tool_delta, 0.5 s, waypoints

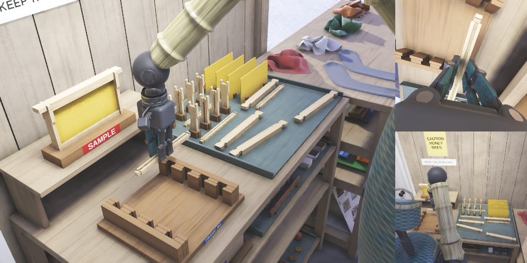R -129 602 842, -1 100 1, -81 -1 59, 18. Base. Camera 1614, -3 55 84, 100 5 0

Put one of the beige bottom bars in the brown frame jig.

R574506527500501500482 B500500500
